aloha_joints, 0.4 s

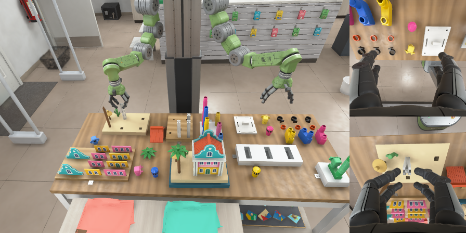R joints 22 -14 65 56 130 134 18, 470 -352 158, 1 -1 -100, 0 100 -1, 27, tips 19 -22 146, 18 22 146, -18 21 146, -18 -21 147. L joints 42 29 13 74 112 157 160, 464 537 202, 0 0 -100, 0 -100 0, 126, tips 18 74 147, 18 -74 147, -18 -74 147, -18 74 147. Torso joints 833. Base. Camera 1461 71 986, -73 -8 -68, -6 100 -4
[0.727, 0.504, 0.232, 1.294, 1.952, 2.747, 2.794, 1.00, 0.018, 0.074, 0.147, 0.018, -0.074, 0.147, -0.018, -0.074, 0.147, -0.018, 0.074, 0.147, 0.378, -0.247, 1.126, 0.982, 2.263, 2.345, 0.318, 0.22, 0.019, -0.022, 0.146, 0.018, 0.022, 0.146, -0.018, 0.021, 0.146, -0.018, -0.021, 0.147, 0.833, 0.000, 0.000, 0.000]

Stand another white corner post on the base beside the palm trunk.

[0.727, 0.508, 0.229, 1.292, 1.955, 2.744, 2.798, 1.00, 0.018, 0.074, 0.147, 0.018, -0.074, 0.147, -0.018, -0.074, 0.147, -0.018, 0.074, 0.147, 0.248, -0.215, 1.160, 0.998, 2.131, 2.519, 0.570, 0.22, 0.019, -0.022, 0.146, 0.018, 0.022, 0.146, -0.018, 0.021, 0.146, -0.018, -0.022, 0.146, 0.833, 0.000, 0.000, 0.000]
